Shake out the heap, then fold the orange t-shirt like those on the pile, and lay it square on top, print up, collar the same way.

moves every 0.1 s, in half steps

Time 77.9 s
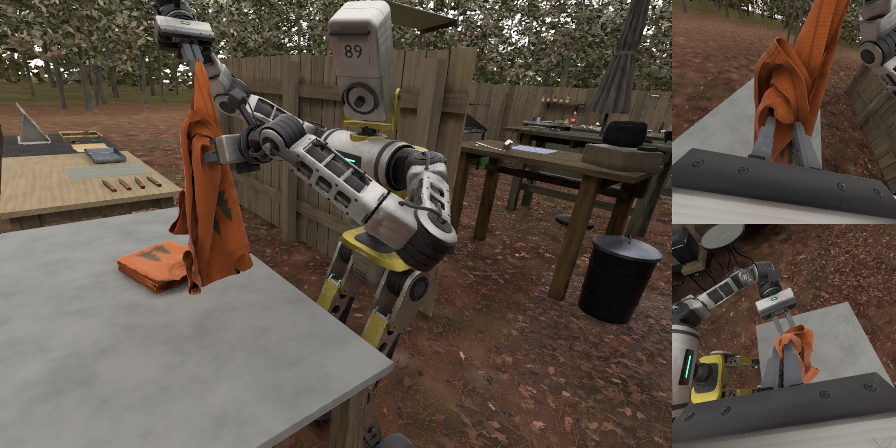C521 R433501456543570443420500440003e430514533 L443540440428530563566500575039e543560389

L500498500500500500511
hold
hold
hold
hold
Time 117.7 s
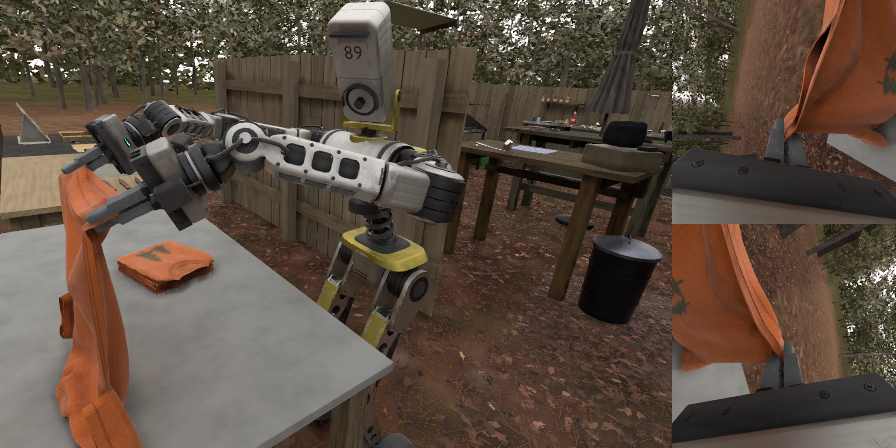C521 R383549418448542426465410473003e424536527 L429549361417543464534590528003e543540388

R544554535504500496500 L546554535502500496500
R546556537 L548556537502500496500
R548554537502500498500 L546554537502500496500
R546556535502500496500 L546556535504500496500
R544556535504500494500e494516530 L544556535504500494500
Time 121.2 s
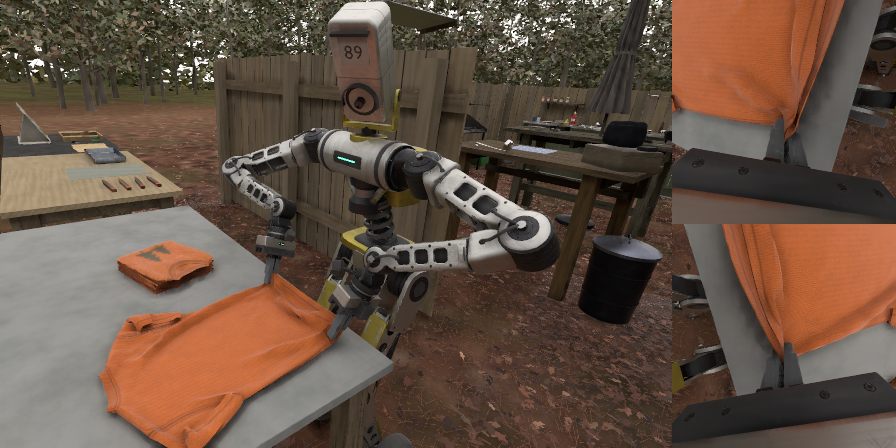C521 R464639483488590459427464442003e425576560 L510639426457590497573536558003e589560393

R521512517509498489500 L523512518509500491500
R515508513507500492500 L515508511507500492500
L508504507
hold
hold
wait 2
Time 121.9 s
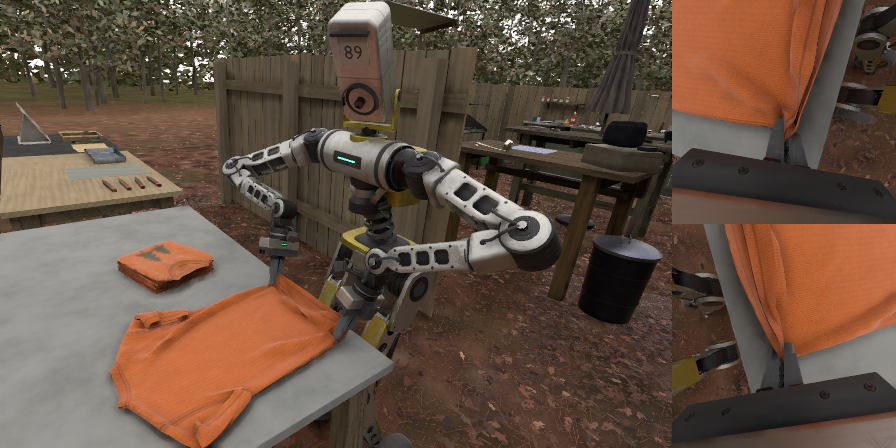C521 R467640485492592462426469440003e426576560 L513640428461592500574531560003e590560393

R500500500500500500519 L500500500500500500519
hold
hold
hold
hold
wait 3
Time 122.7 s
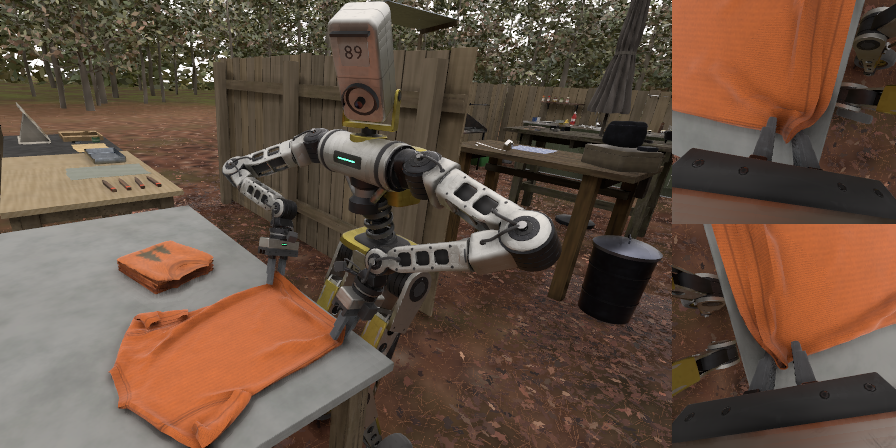C521 R467640485492592462426469440022e426576560 L513640428461592500574531560022e590560393

R506496504504500494500 L506496504504500494500
R511490509509500489500e492482493 L511490509509500489500
R513482511515500481500 L515480511513500481500
R515472513520500477500 L515472511518500477500
R511460509515500479500 L509462509517500479500
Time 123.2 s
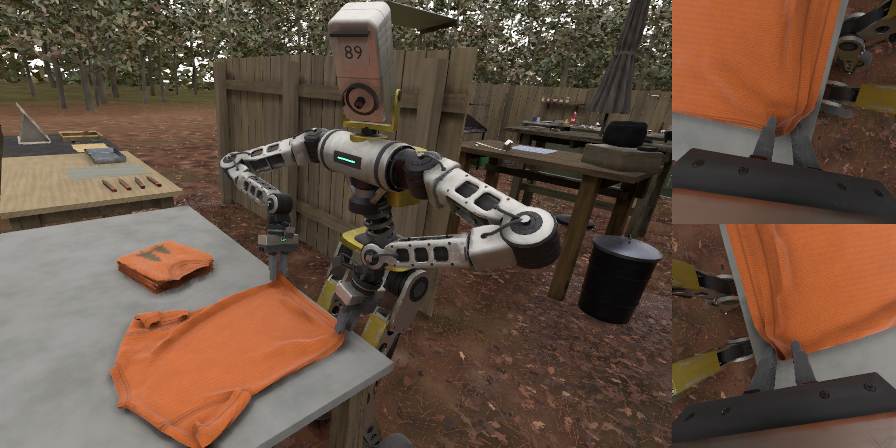C521 R470636488504596472423485438022e424571559 L516636431473596509577516562022e589558393

R506452504511500485500 L504456504513500485500
R502452502511504491500 L500452500509496489500
R498458500511510493504 L498450498505490492504
R496468502510520497500 L492452495502480494500
R492474503510528501504 L484456493500472494506
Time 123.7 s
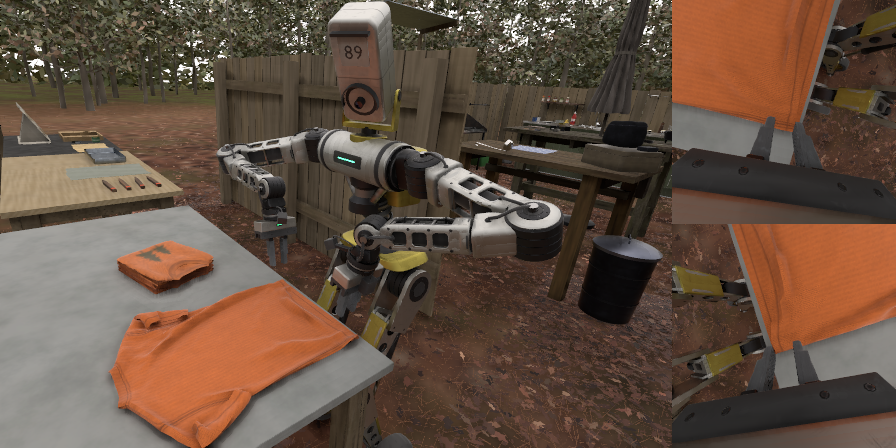C521 R470624488510598481418498444026e422564557 L516623431482597515573503569026e589554393

R492478505512532503500 L478458493500468494500e477488488
R489480507512534503503 L476458492498466494503
R489482509512534501500 L472458492498466494500
R489484511512532501503 L468458492498468496503
R487486511512532503500 L465460490498468496500
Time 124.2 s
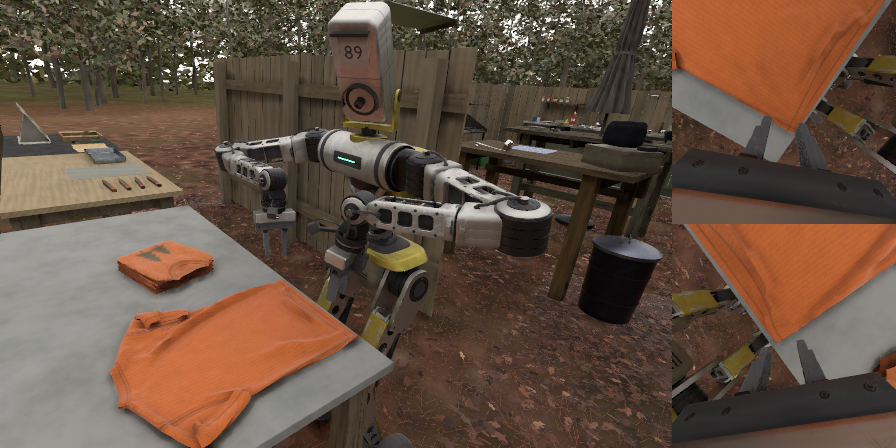C521 R467619491504599489404501471036e421562554 L509611428483598508548501588035e581552389

R487488511512532503503 L463462489498468494504
R489490509512532503500 L462462491498468494500
R489492509512532503500e497488490 L462462491500468496500
R491492509508534501500 L460464491500468500500
R491492507504534500500 L458464491498468502500
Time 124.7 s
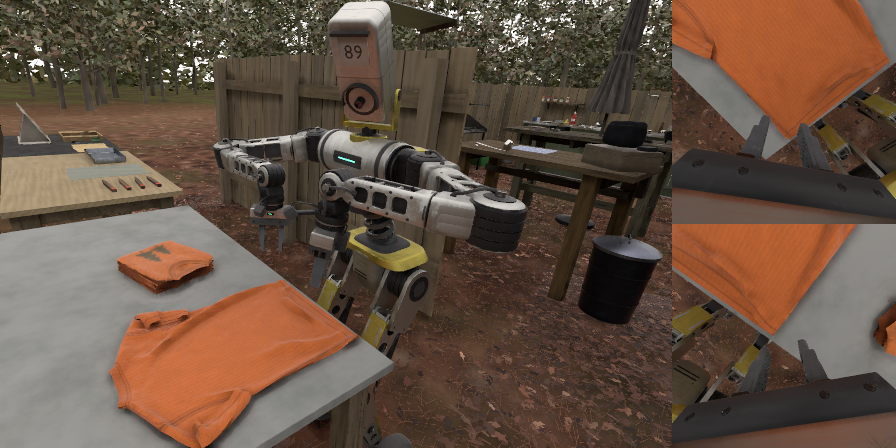C521 R464616493500600499400500502039e420560552 L499601426485599503520500598039e568550386

R492494505502534500500 L456464493498470506500
R492496503502534500500 L452464493499472508500
R494496504500534500500 L448466493499472508500
R492496503500534500500 L446466492499470508500
R492496503500536500500 L444466494499470508500
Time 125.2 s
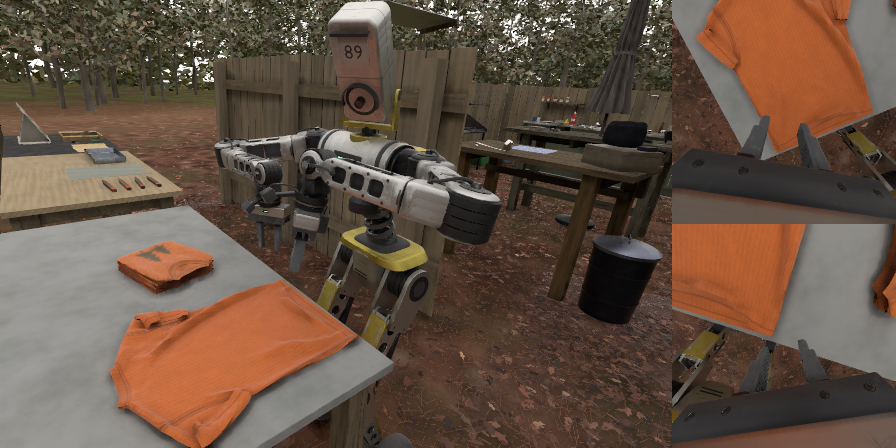C521 R462615494500600500406500534039e421560554 L485591424480598497491501600039e556546386

R492496503500536500500 L442466494497470508500
R492496503500534500500 L440468496497470508500
R494496504500534500500 L438468496499472508500
R494498504500534500500 L436468496499472508500e445478514
R494498504500532500500 L436470494497472508500e447474517
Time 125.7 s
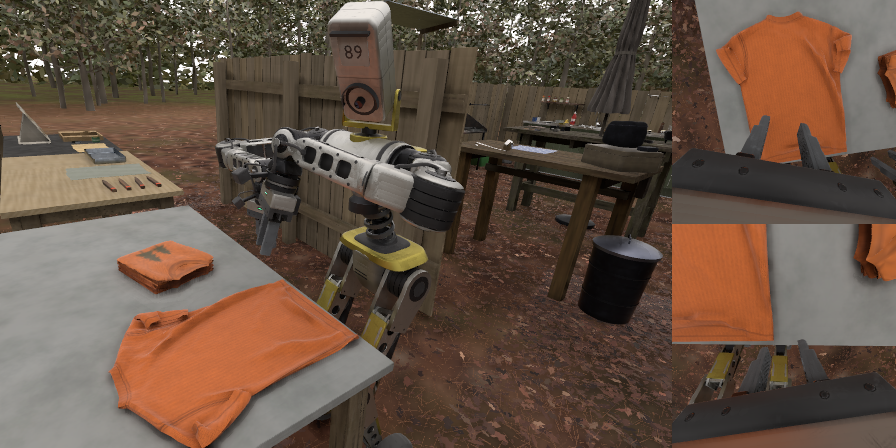C521 R460614495500600500422500563039e421560556 L469582422475596490464501593039e542542388

R494500502500528500500 L446476496498476506500
R496500500500520500500 L460482497500484504500
R498500500500510500500 L480492499500492504500
L494496500
hold
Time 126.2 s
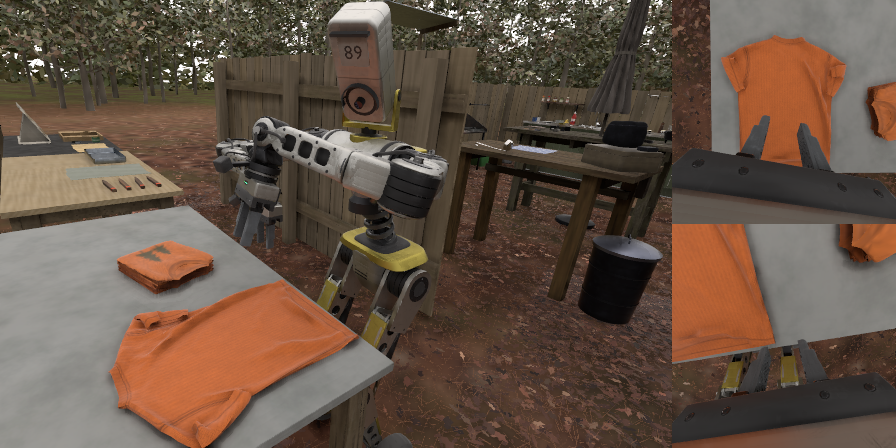C521 R459614496500600500433500574039e421561557 L460578422473595485452500588039e534539391

L500500500500500500500
L498502500
R504506498 L484512501502498502500
R510512497498502498500e500500496 L468526504
R514518495 L451542509502496504500
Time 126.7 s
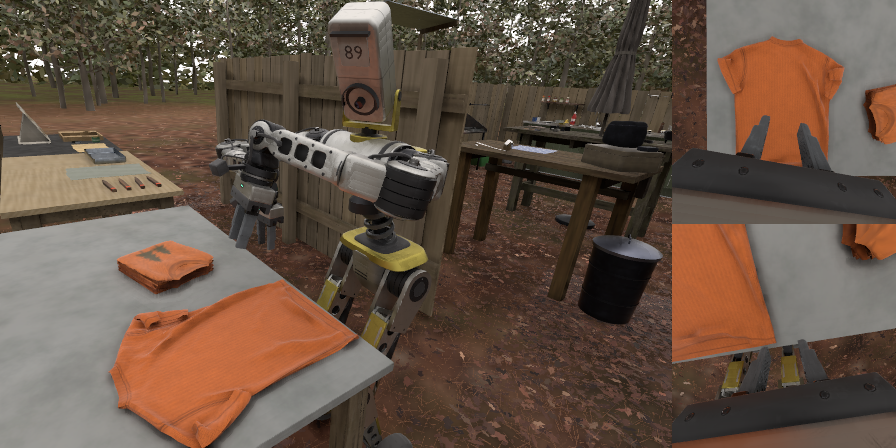C521 R460615495501600499433501575039e421561556 L457581422472595486451499587039e532540392

R516522495496502498500 L437550512504494506503
R518526493 L433554514503492508500
R516524493498502498500 L435554514503494508500
R516524495496504498500 L439552512503494508500
R514526495496504498500 L441548512503494508500
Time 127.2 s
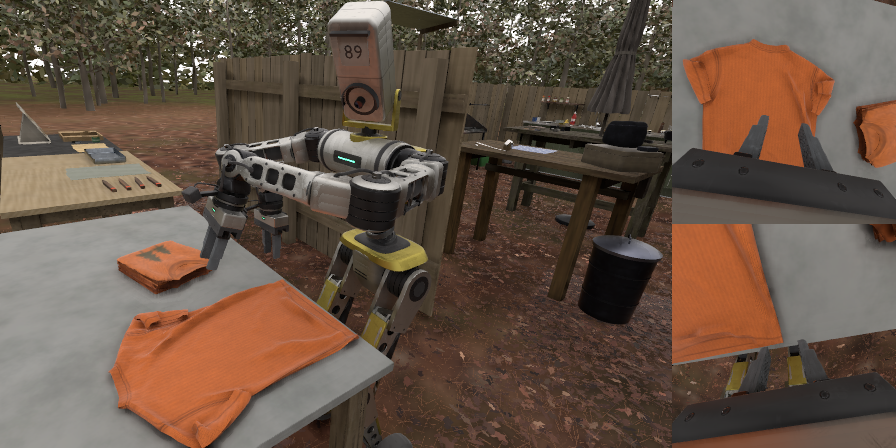C521 R465621494502600497435504576039e422565554 L439595425467594487446493584042e520548397

R512524495496502498500 L445548514504494506500
R510524495498502498500 L449546513504494506500
R510524497498502498500 L453544513503494508500
R508524497498502498500 L457542515503494508500
R506524496 L461542515504498506500e476518522
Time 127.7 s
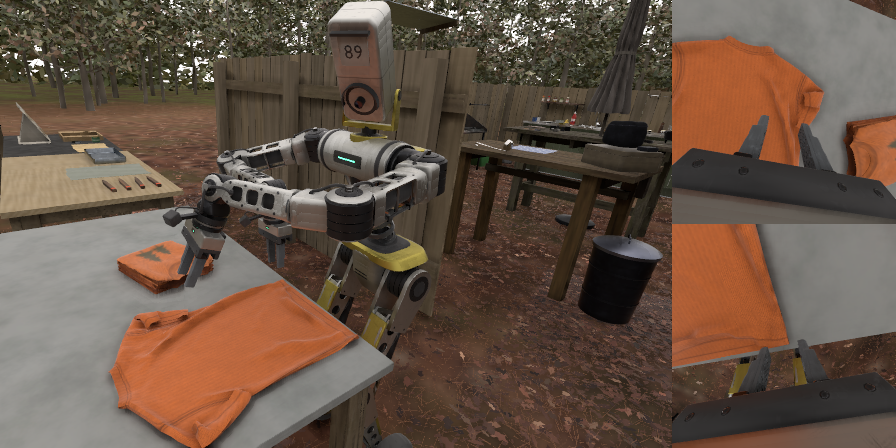C521 R468628493504600495437507577039e423570554 L426608429462592488442487580042e511556404

R504524498 L463540516504500506500
R504524498 L465538514
R504522498 L467538514502498504500
R504522496 L467538514502498506500
R504522498 L469538514504498506500
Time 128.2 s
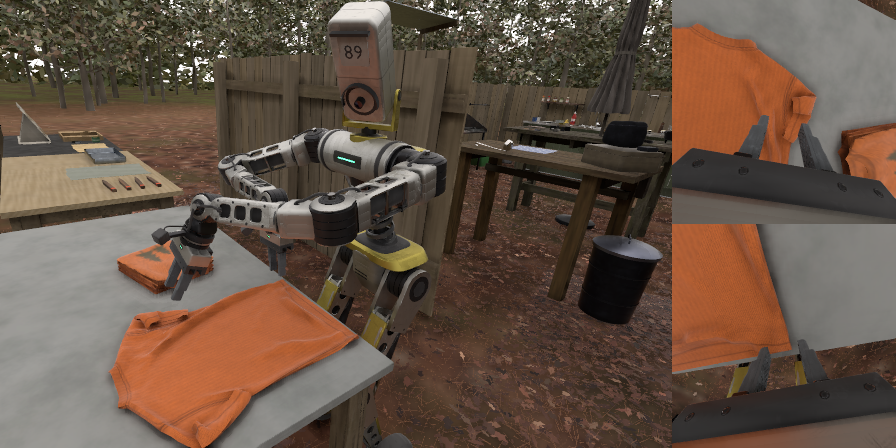C521 R469635492504600495437507577039e424573553 L416618432459590490442482579042e505561411

R504522498 L471534512504500504500
R502522498 L473532514504500504500
R502524498 L475532514502498506500
R502522500 L479530513502498506500
R500518500 L485524511
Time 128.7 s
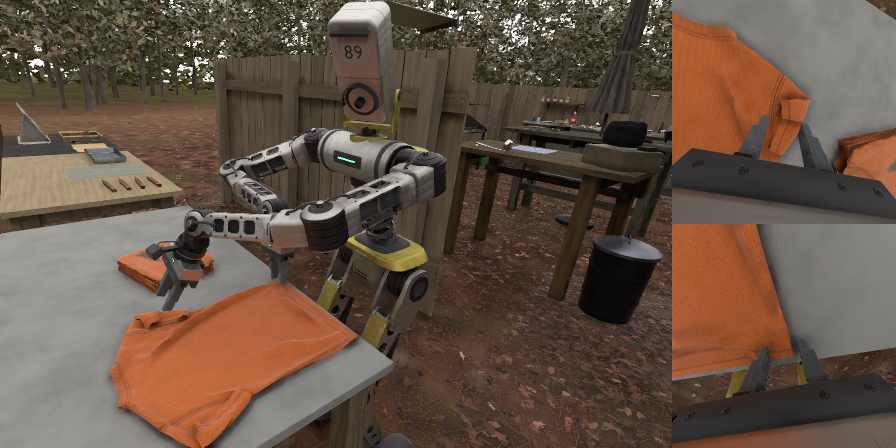C521 R470641492504600495437507577039e425577553 L409627436455589492442478578042e501567418

R500512500 L491516507502500502500
hold
L500502500
hold
R500500500
L500502500
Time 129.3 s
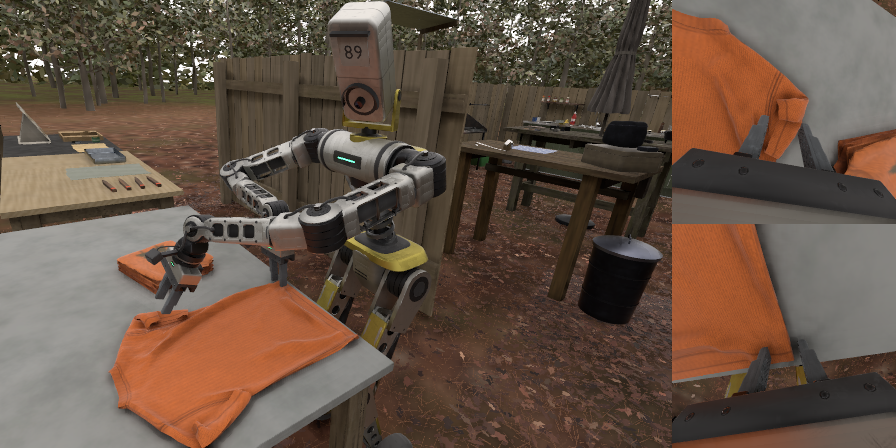C521 R470642492504600494437507577039e426577553 L408630437454588492442477578042e501569419

L496506500
R500502500 L494514500500498500500
L490522499500496500500
R500504500 L488528499500494500500
R500504500 L486532499500494500500
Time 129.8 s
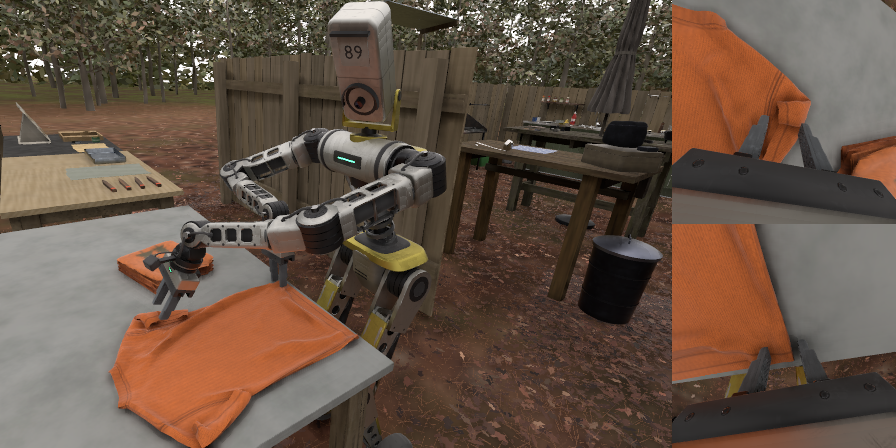C521 R470643492504600494437507577039e426578553 L406634437454588491440477576042e499571423

R500504500 L486532499500494500500
L490524497500494500500
L492516499500496502500
R500504500 L496510500
hold
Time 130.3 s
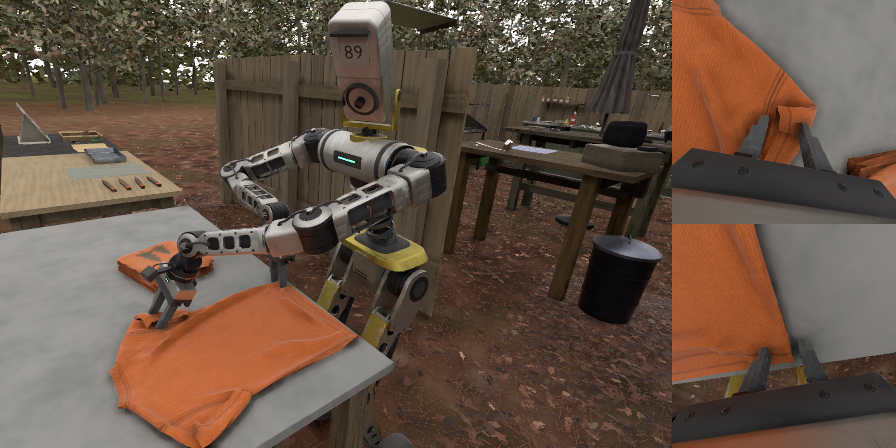C521 R470643492504600495437507577039e426578553 L403640437454588489437476574042e497574428

hold
hold
R502504496500500500492 L500500500500500500490
R505504492500500500485 L500502500500500500490
R507502490e497498490 L500504498500500500490
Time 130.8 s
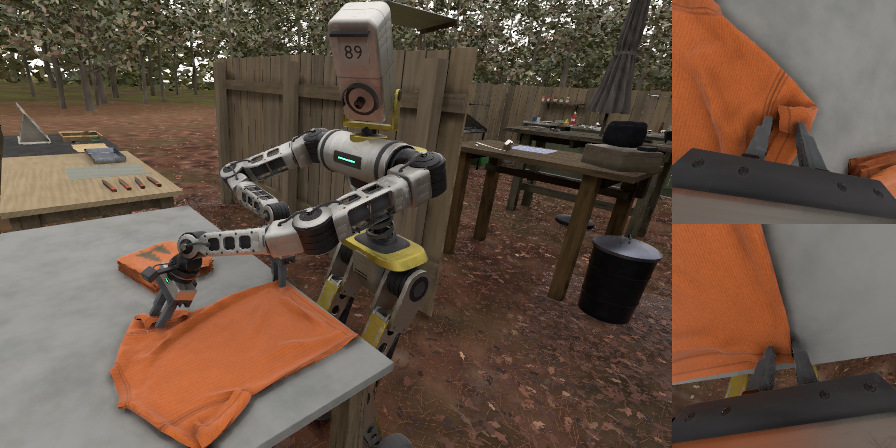C521 R470643491504600495437507577024e426578551 L404640436454588489437476574031e497574428

R505502492498500498490 L500504498500500500490
R504502494500500500490 L500502500500500500490
R504502496500500500495 L500502500500500500490
R504502494 L500502500500500500490
R504504494500500500495 L500502498500500500494
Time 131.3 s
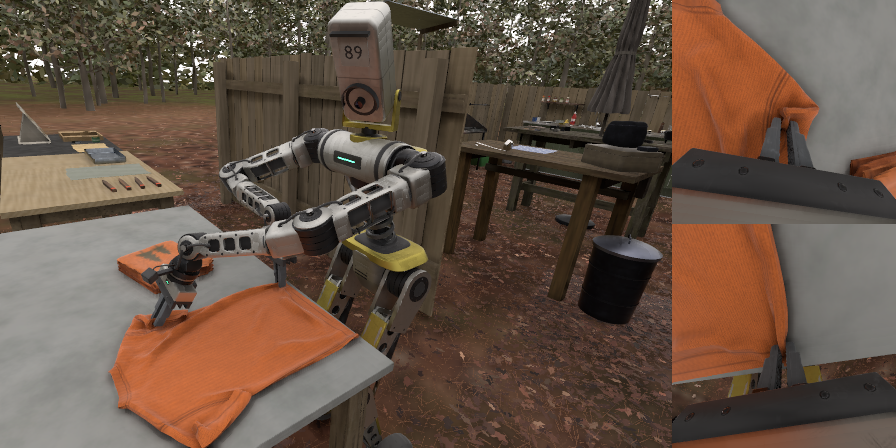C521 R471643489505600494437507577003e426578549 L404641436454588489437476574004e497574428

R504504496 L500502500500500500495
R504502498
hold
hold
hold
R502500500 L502494498500498498500
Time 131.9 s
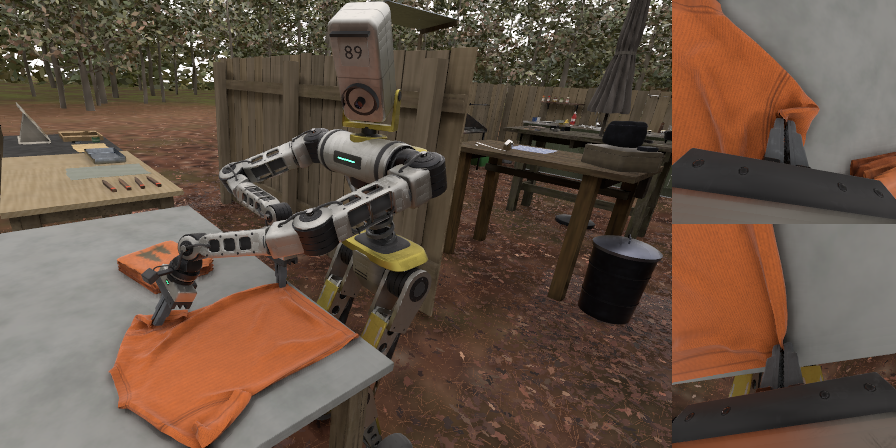C521 R472643488504600494437507577003e426578548 L404641436454588489437476574004e497574428

R502496500502500500500 L504484494502498498500e501486488
R502490498 L507474490502498498500e503480480
R502486496504500502500 L509470489502496498500
R504484496 L511470487502496498500
R504484494502500502500 L511472485502496498500
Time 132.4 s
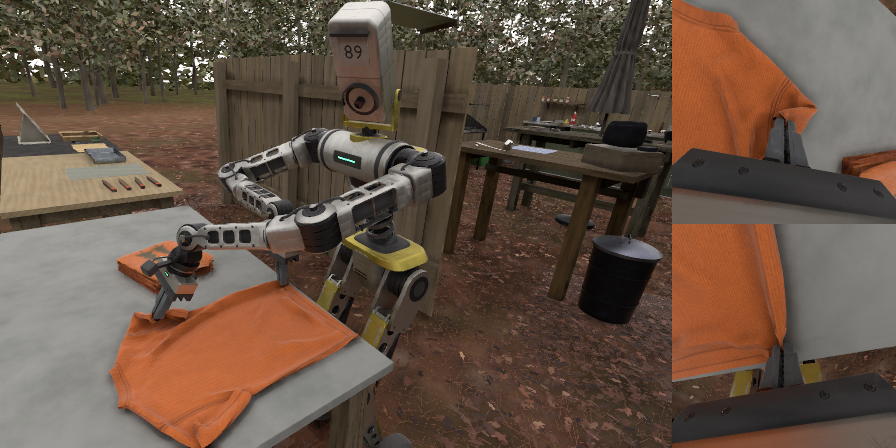C521 R473640488503600496437505578003e426577546 L406634433456589489434476571004e499570424

R504486494502500502500 L513474485504498498500
R505488492504500502500 L513476483
R507488492504500504500 L515478479504500500500
R507488492504500504500 L517482479504498500500
R509490491504500502500 L520482477504498500500
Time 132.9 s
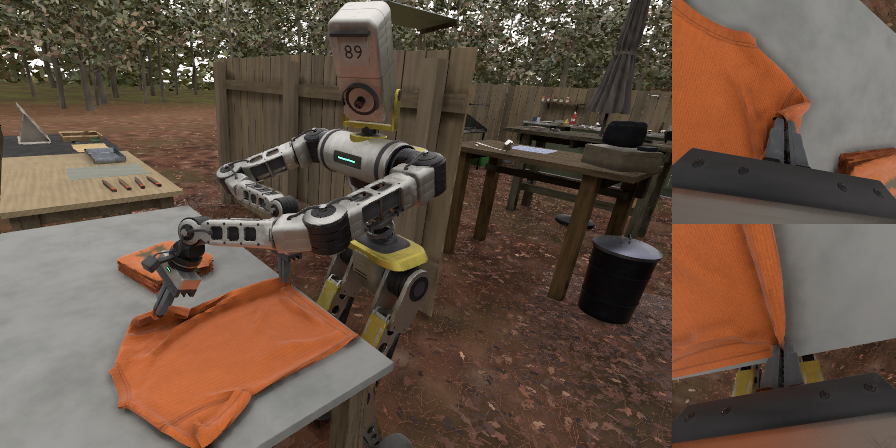C521 R474636486500600499437501578003e426577540 L410628428456590492433474570004e503568416

R509490489504500502500 L520482477
R509490489504500502500 L522486473504500500500
R509490489 L522488473
R507494490502500502500 L520492477502498500500
R507496492502500502500 L513494485502498500500e515492483
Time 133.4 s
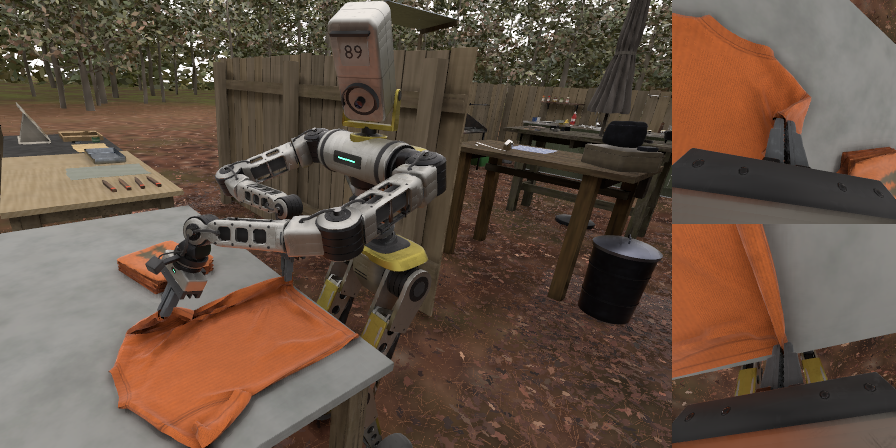C521 R477634483498600502437497578003e427577534 L416624422456589494433472568004e509567409

L507498490502500500500
L502498496
hold
hold
hold
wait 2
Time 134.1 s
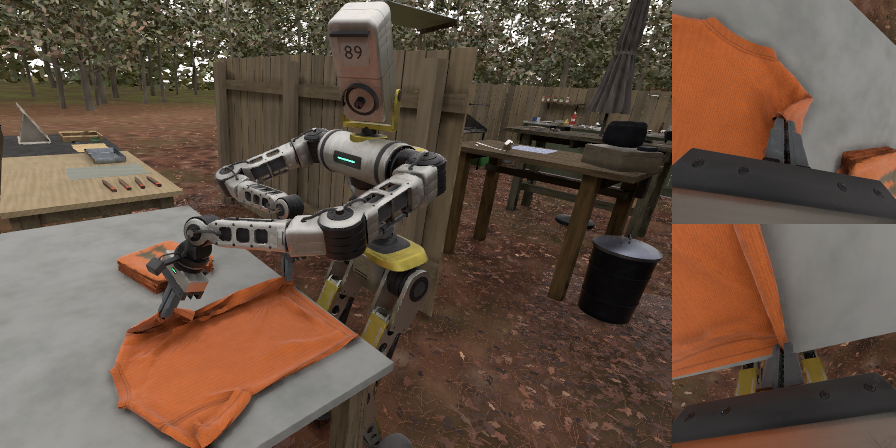C521 R477634483498600502437497578003e427577533 L416624421456589494433471568004e510566407

R502500496502500502500 L504502494500500502500
R507498490 L511502487502500502500
R511498485504500502500 L518502477504500504500
R513498483504500504500 L522502473504500506500
R515498483504500504500 L524504472504500506500
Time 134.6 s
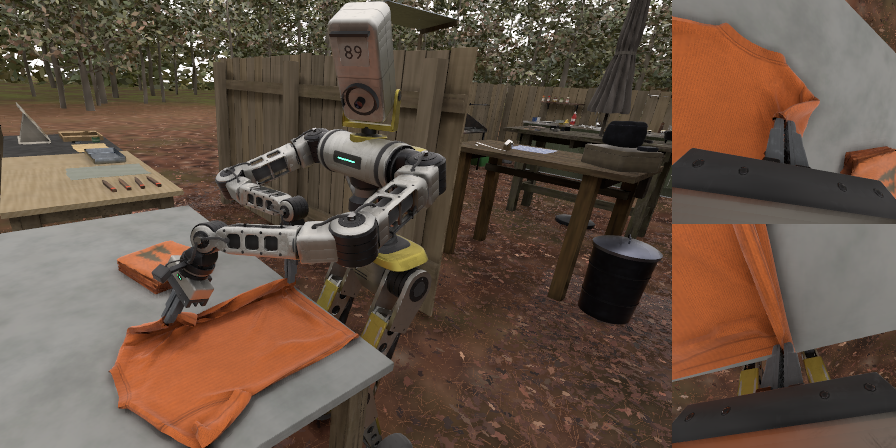C521 R479634479495600505437493577003e429577527 L420625416452588496434467568004e515567403

R515500483506500504500 L524506472506500504500
R513500485 L522510473506500504500
R513500483504500502500 L522510473504500504500
R513500483504500504500 L520508473504500504500
R513500485506500504500 L520510475504500506500
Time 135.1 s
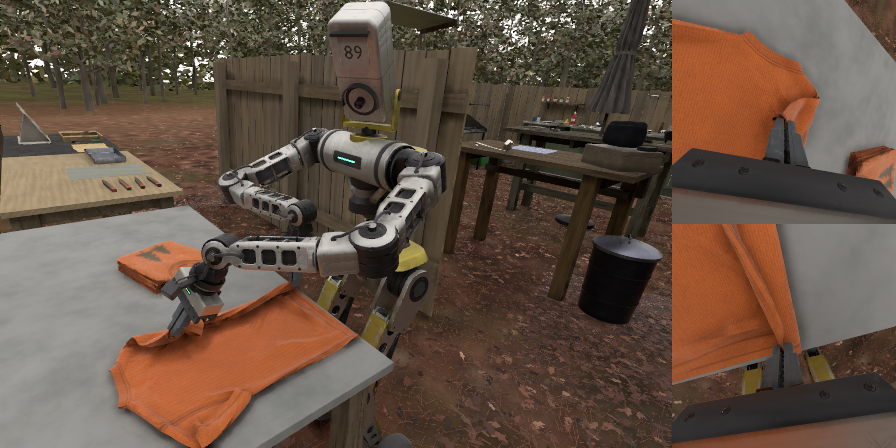C521 R483634475492599509437488577003e433578519 L426627409448586500436461566004e524569398

R513504485506500504500 L520514475504500506500e529504486
R513506485 L520518475504500504500e527504488
R511510485504500502500 L520522477504500504500e527508490
R511512487504500504500 L519524479504500504500
R513514487504500504500 L520524477504500504500
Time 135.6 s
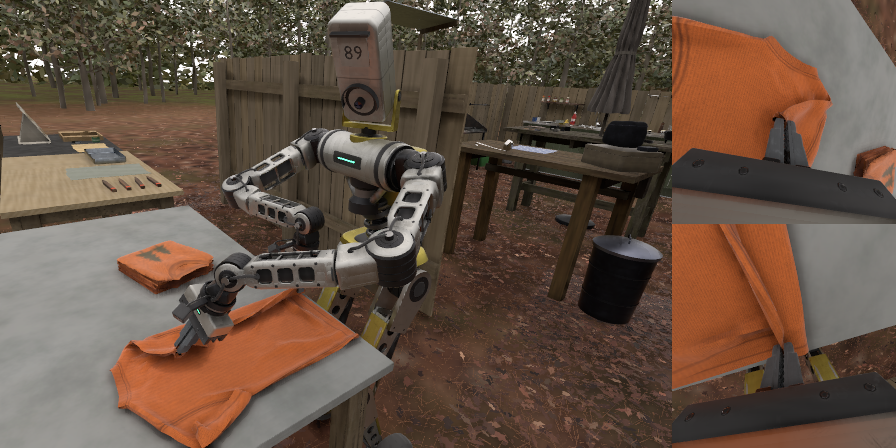C521 R486636471489598513438483576003e438579512 L432632403445583503438456565004e532571395

R511514487504500504500e516498477 L517524479504500506500
R507512488504500502500 L513522483504500504500
R505508490 L509516489502500502500
R504506496 L505510492
hold
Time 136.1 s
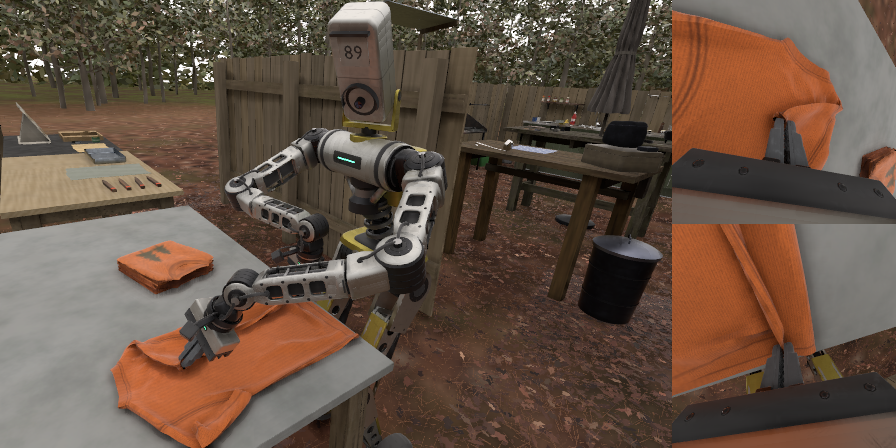C521 R488639469488598515438480576003e441579508 L434637399442582504439454564004e536574395

L500500500
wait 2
R498500500502500502500
L498502500
R500504500500500500500 L496506498
R500506498 L496510498
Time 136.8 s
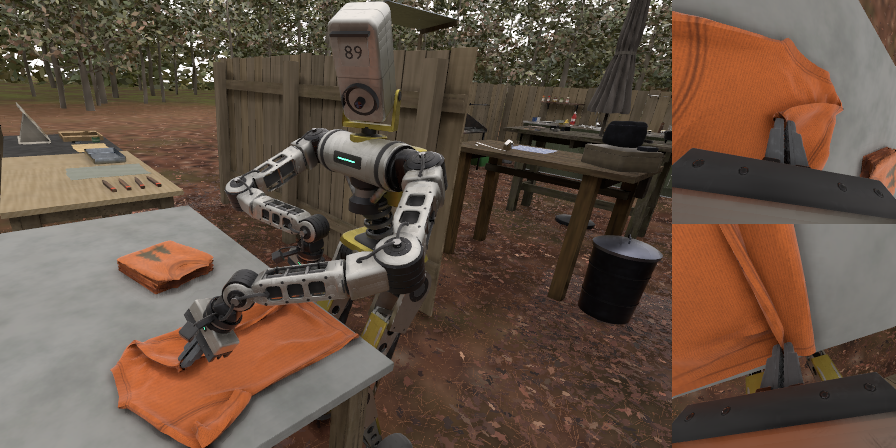C521 R488639469487598516438479576003e441579508 L434637399442582504439454564004e535574395

R500508498 L496512498
R500506498500500500517 L496508498502500500516
L498504500
hold
hold
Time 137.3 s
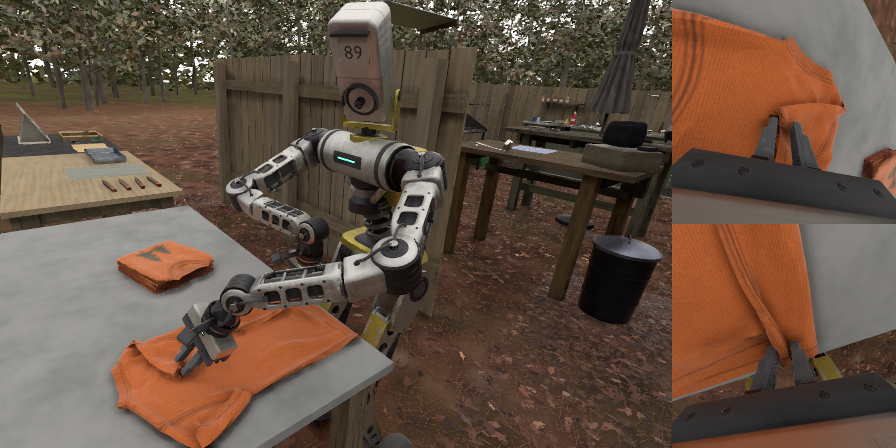C521 R488640468487598516438480576020e442580508 L433639399442582505439453564020e535575396

hold
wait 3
R502500498 L502500494
R507500492 L507498488
R511498487 L511494483
R515494481 L513492479498500500503
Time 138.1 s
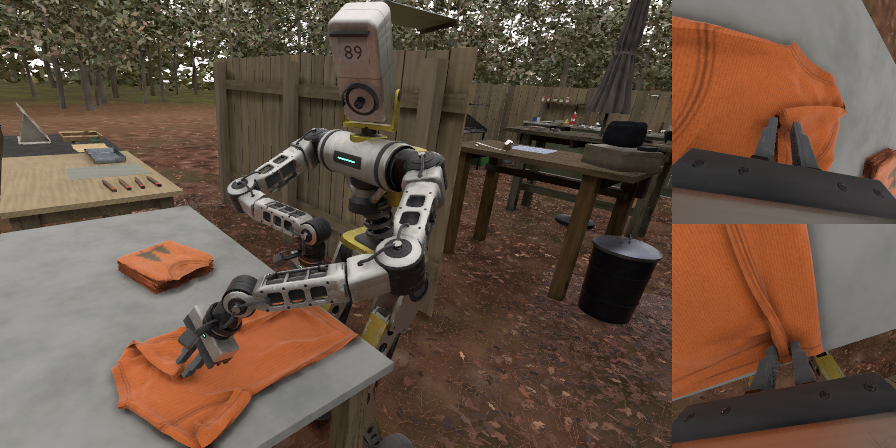C521 R490640466487598516438480576020e443580506 L435638396442582505439453564020e536575395

R520492477 L516488475
R522490475500500500508 L518484477496502496506
R524478470498500498500 L524476476491506489500
R526464466494500496510 L526468476485508483507
R529456462494500496500 L526460476481508479500
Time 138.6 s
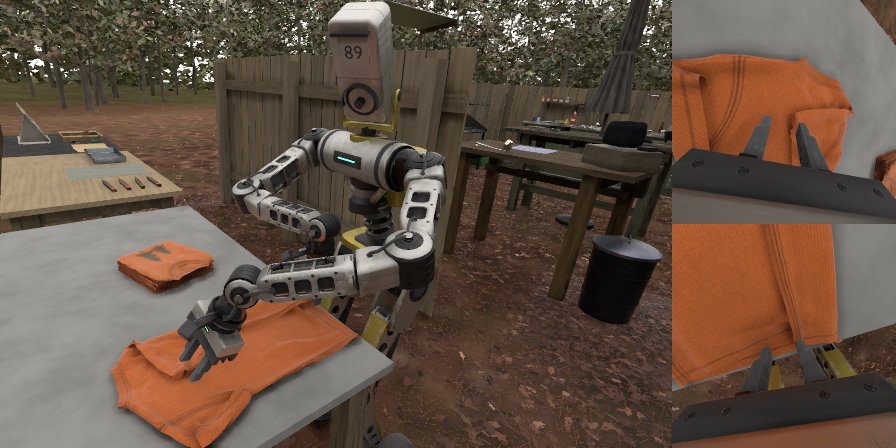C521 R496634458489598514438483577035e448579500 L441632390450587500438465570036e539570392

R531456460494500496505 L528460476481510479504
R531468460494500496500 L528470476483510481500
R533482460 L528484478483510481500e496474496
R533492458496500498500 L527494480483508483500e498476496
R535500458496500498500 L527500480483508485500
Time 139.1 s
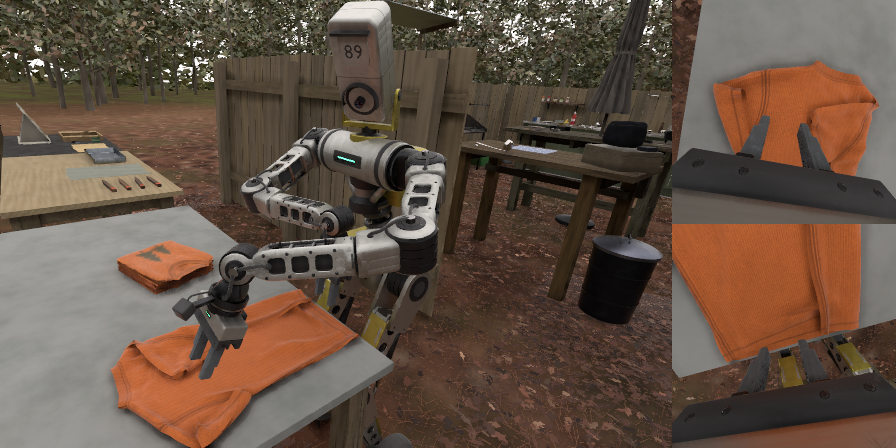C521 R505627447492599510438487577040e456575492 L449626384465593489440488579040e538563390

R535506458496500498500 L527502480483510487500
R535508458496500498500 L527502482483510487500
R528510466496500498500 L529502482483510487500
R515506481 L525502486483508487500
L516502493
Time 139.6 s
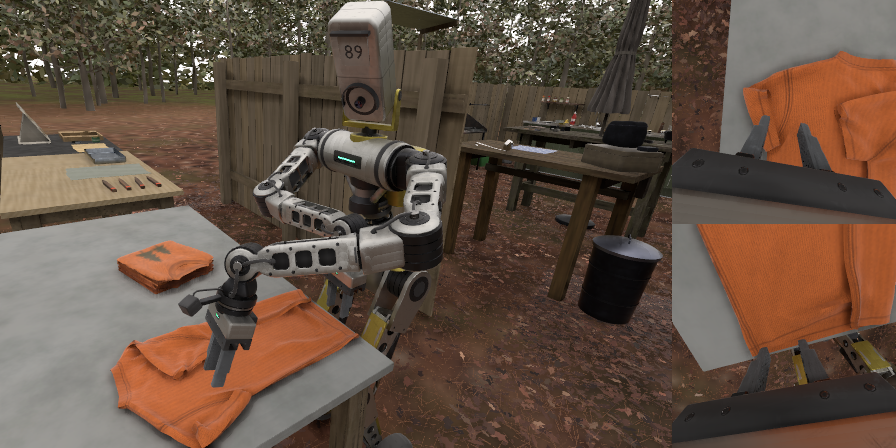C521 R512629439493599508437490577040e466575487 L456627379475594477447507585040e540560390

L504502498496502498500
hold
L500500500
hold
L498500502 B500500502
R498500502 L496500504 B500500504
R496500502500502500500 L494500504500502500500 B500500506
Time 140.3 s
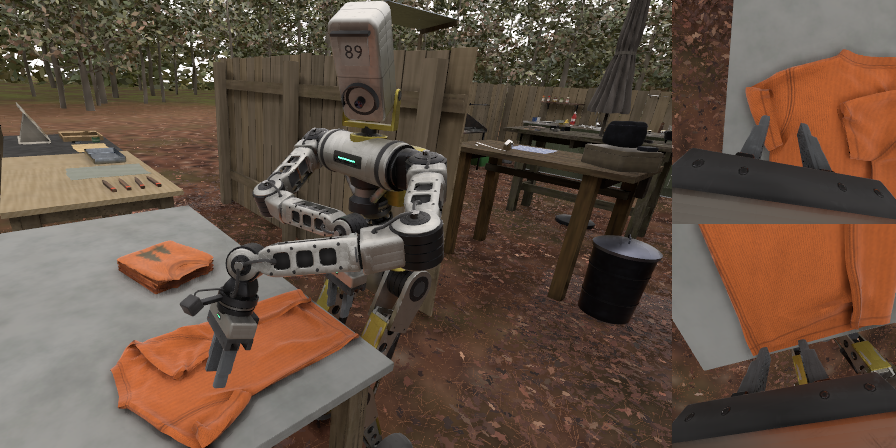C521 R512629439493600508437490577040e465575487 L456627379475594476447508584040e540560390

R496500502 L492500505 B500500509
R494500502500502500500 L487500507500502500500 B500500512
R492500503500504500500 L485500509500504500500 B500500514
R488500503500504500500 L481500511 B500500516
R486500505500504500500 L475500514500504500500 B500500517
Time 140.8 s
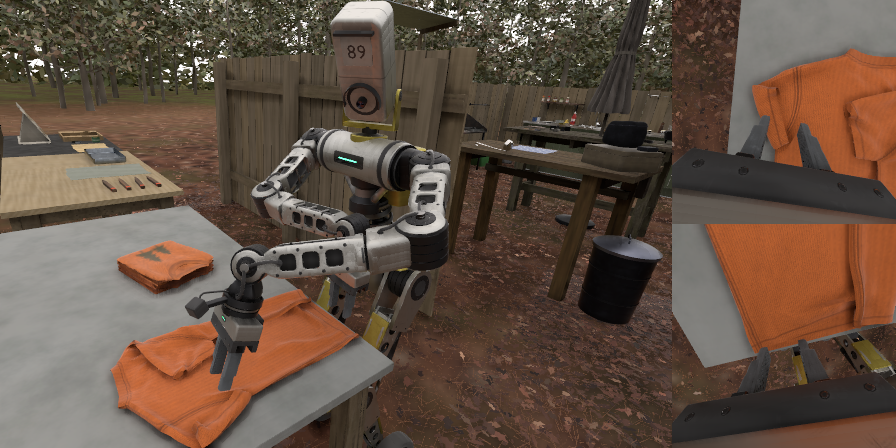C521 R513629439493600507436490576040e465576484 L459627377476594475445508583040e543561391

R486500505500506500500 L471500516500506500500 B500500519
R484500507500508500500 L469500518500508500500 B500500521
R482500507500508500500 L469500520500508500500 B500500522
R482500507500506500500 L464500522500508500500 B500500523
R480500507500508500500 L462500524500508500500 B500500523
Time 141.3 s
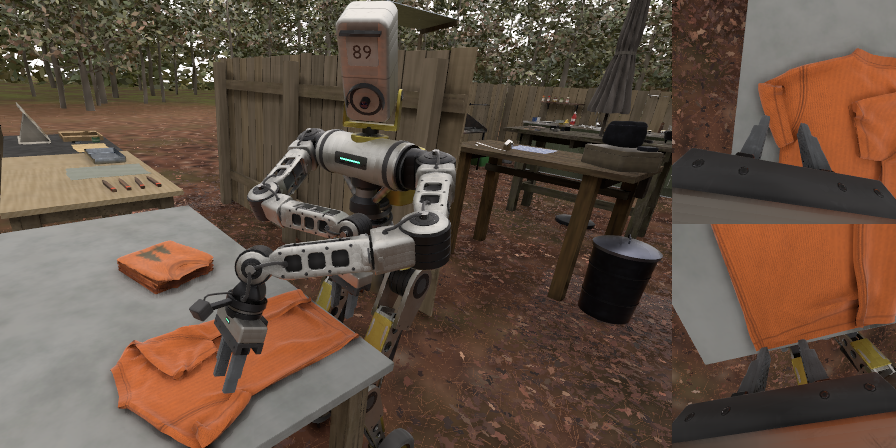C521 R515629438493600507434490575040e463576481 L461627376476594475444508583040e545562394

R478500507500508500500e478496507 L460500523500508500500e463496512 B500500523
R478500507500508500500 L458500523500508500500 B500500523
R478500507502510500500 L458498525500508500500 B500500523
R477500509500510500500 L460500525500510500500 B500500522
R477500509500508500500 L460500523500510500500 B500500521
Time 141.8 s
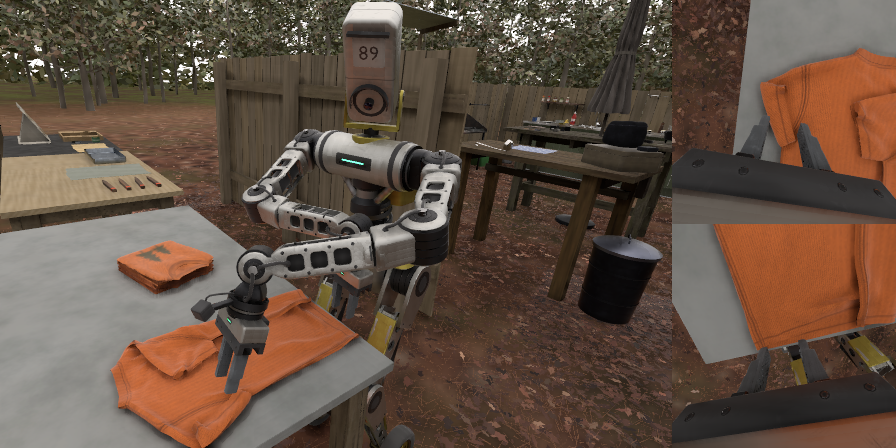C521 R515629438493600507434490575040e460576477 L462627376477594475444508583040e545562398

R478500507500508500500 L460500523500508500500 B500500519
R480500507500508500500 L460500521500508500500 B500500518
R480502507500508500500 L464500522500508500500 B500500516
R484502507500506500500 L469500520500506500500 B500500514
R484500505500506500500 L471500516500506500500 B500500512
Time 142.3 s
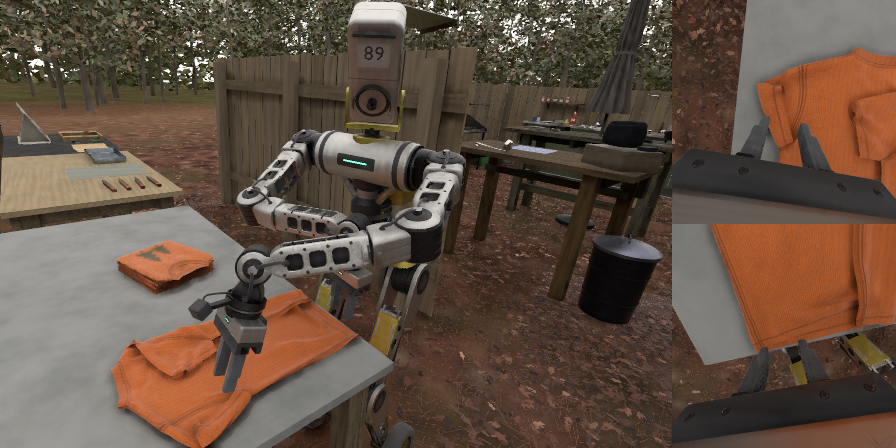C521 R514629438493600507435490575040e457577474 L461627376477594475445508583040e543563402

R486500503500506500500 L473500514500506502500 B500500509
R488500503 L477500513500504502500 B500500507
R492500503502504500500 L483500511500504500500
R494500504 L487500509
R494500502500502500500 L489500507500502500500
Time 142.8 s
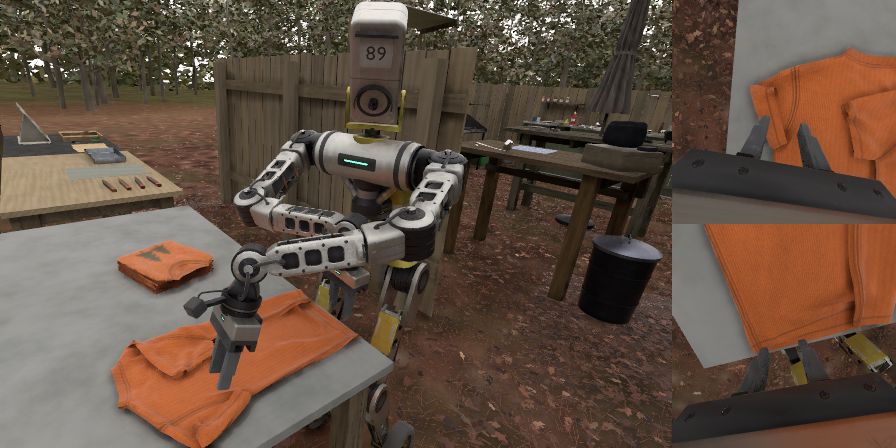C521 R513629439494599508436490576040e456578474 L458627378476594476446508584040e541563405

R496500502 L492500503
R498500500500502500500
hold
hold
hold
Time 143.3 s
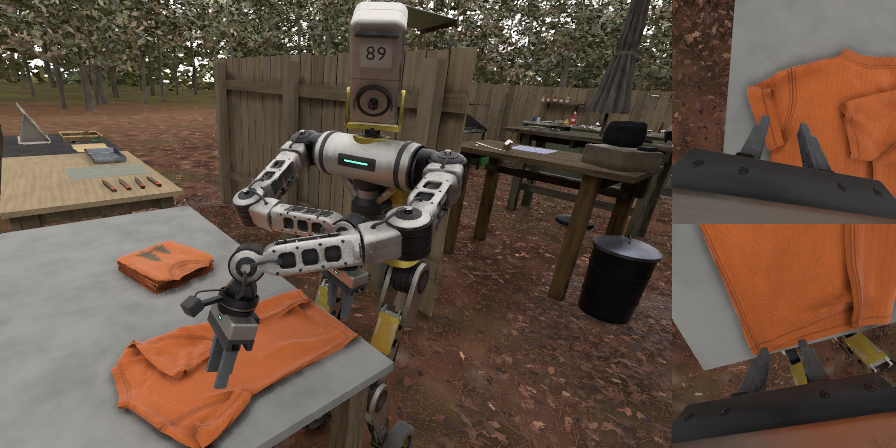C521 R512629439494599508437490577040e455578474 L457627378476594476447508584040e540564405

R507504492 L500504496500492500500
R513508483 L501508492498484502500
R520514475498500500500 L503514486496476502500
R524518472498500498500 L503516482496470502497
R524520472498500498500 L503518482496468502500
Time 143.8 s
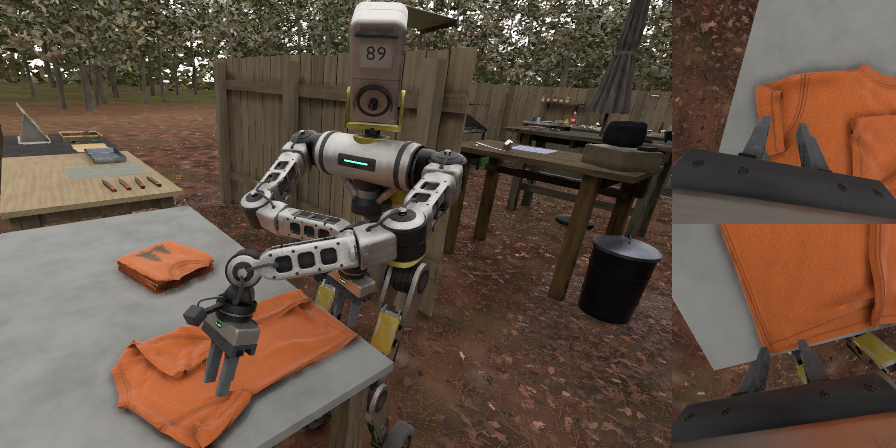C521 R517633433494600507437491577040e460578472 L457630375480593470431509572037e538565407

R520518475 L501518484496468502500
R511512487498500500500 L501512490496480502500e485494507
Le492482499
R500500500 L500498498500500500500
R502504496 L500506496500492500500e490492505
